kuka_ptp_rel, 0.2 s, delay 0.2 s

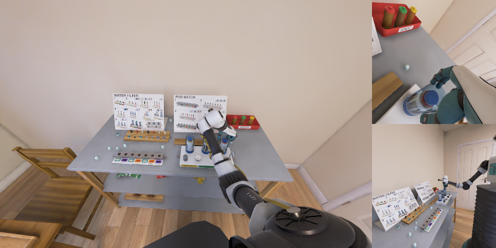R joints 30 17 79 -23 -110 84, 468 -459 152, 0 1 -100, -19 -98 -1, 62, tips 15 8 125, 25 85 126, 6 85 126, -10 42 57, -22 41 51. Torso joints 461. Base. Head -22 40. Camera 72 -36 723, 71 -29 -65, -38 -93 0

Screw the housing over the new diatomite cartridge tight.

PTP_REL {A1 -7.06, A2 7.22, A3 8.11, A4 14.10, A5 9.41, A6 -13.69}
GRIP(60.3)
SET_thumb({thumb_x -0.1, thumb_y 1.6, thumb_z 0.0})
